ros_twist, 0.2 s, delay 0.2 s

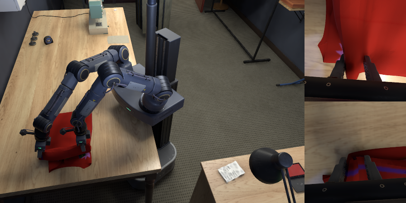R 706 -35 858, 31 -10 -95, -47 -88 -6, 38. L 505 78 860, 7 3 -100, -49 -87 -6, 35. Base. Camera 725 867 1980, -47 -52 -71, -76 64 4

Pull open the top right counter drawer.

right_twist: {linear: {x: -0.007, y: 0.005, z: 0.055}, angular: {x: 0.00, y: 0.00, z: 0.00}}
right_gripper: {position: 0.038}
left_twist: {linear: {x: -0.006, y: -0.001, z: 0.050}, angular: {x: 0.04, y: 0.04, z: 0.00}}
left_gripper: {position: 0.038}
cmd_vel: {linear: {x: 0.000, y: 0.000}, angular: {z: 0.00}}
